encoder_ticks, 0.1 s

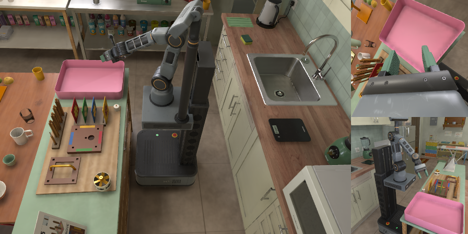R joints 18 -19 143 123 -15 83, 398 -150 302, 62 -42 -66, -69 -69 -20, 54. Torso joints 516. Base. Camera 106 1133 1336, -8 -62 -78, -100 4 7
2248,1837,3677,3445,1879,2995,54,516,0,0,2048

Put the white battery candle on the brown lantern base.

2170,1877,3660,3471,1755,3087,54,516,0,0,2048
